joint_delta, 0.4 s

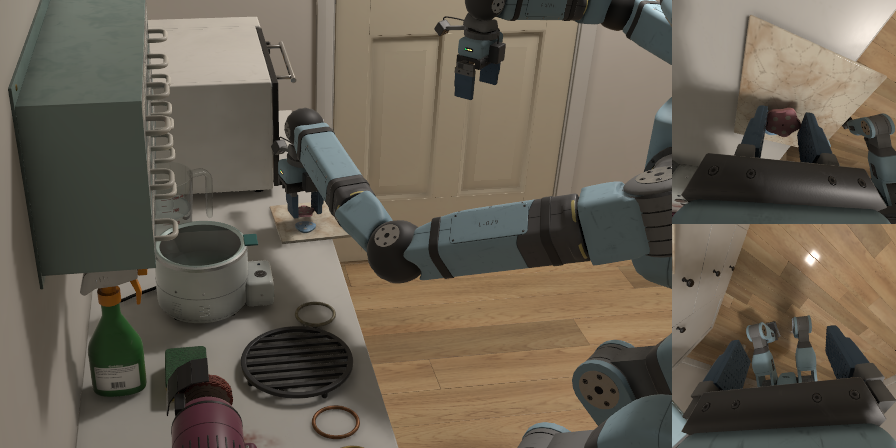R joints 98 29 -82 100 -81 100 -108, 563 -103 259, 0 0 -100, 0 -100 0, 94. L joints 67 18 -56 60 58 -100 1, 767 202 41, -1 0 -100, -53 -85 0, 40. Torso joints 192. Camera -247 1540 954, 50 -71 -49, -81 -58 2

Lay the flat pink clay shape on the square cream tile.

R500501500501500500500500 L518439490391481545466499
